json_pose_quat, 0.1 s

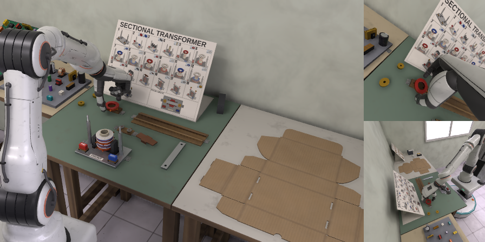R 673 96 37, 2 -1 -100, 98 -22 2, 41, tips 21 23 176, 21 110 178, 9 62 105, -14 57 94, -30 56 84. Base. Camera -479 -549 899, 77 24 -58, 33 -94 5
{"arm": {"position": [0.673, 0.096, 0.037], "rotation": [0.009, 0.781, 0.624, 0.006], "gripper": 0.041, "thumb": [0.021, 0.023, 0.176], "index": [0.021, 0.110, 0.178], "middle": [0.009, 0.062, 0.105], "ring": [-0.014, 0.057, 0.094], "little": [-0.030, 0.056, 0.084]}, "base": [0.000, 0.000, 0.000]}

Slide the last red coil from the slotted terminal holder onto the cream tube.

{"arm": {"position": [0.673, 0.096, 0.030], "rotation": [0.009, 0.781, 0.624, 0.007], "gripper": 0.042}}
